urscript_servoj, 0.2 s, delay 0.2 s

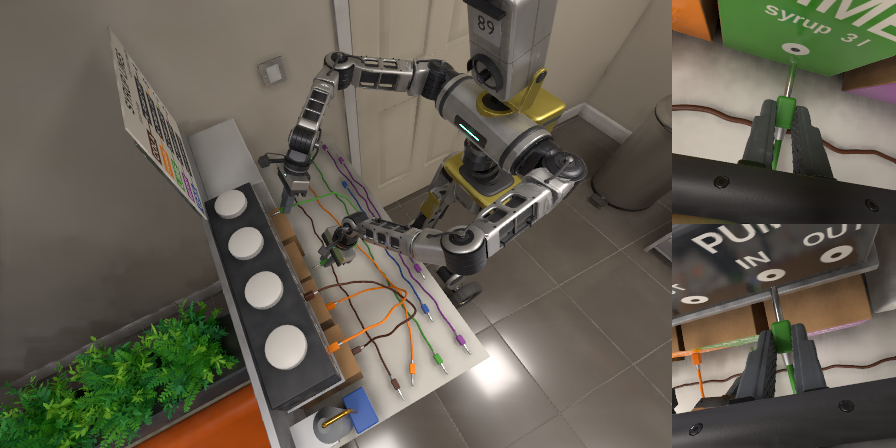R joints 105 31 -101 80 -96 62 -123, 624 -132 1089, 52 14 -84, -3 -98 -18, 15. L joints 90 11 -112 76 66 -50 81, 586 -4 912, 50 -16 -85, -3 -99 17, 15. Torso joints 444. Base. Camera 660 432 1821, -16 -50 -85, -88 47 -12
servoj([1.8349, 0.5475, -1.7612, 1.4019, -1.6791, 1.0866, -2.1456]) # right
rq_move(221) # right
servoj([1.5776, 0.1931, -1.9578, 1.3276, 1.1543, -0.8656, 1.4078]) # left
rq_move(221) # left
set_torso([0.444])
set_base([0.000, 0.000, 0.0000])

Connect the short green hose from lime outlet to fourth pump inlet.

servoj([1.8322, 0.5340, -1.7605, 1.3758, -1.6705, 1.0936, -2.1624]) # right
rq_move(255) # right
servoj([1.5719, 0.1927, -1.9506, 1.3058, 1.1741, -0.8589, 1.3805]) # left
rq_move(255) # left
set_base([0.000, 0.000, -0.0003])
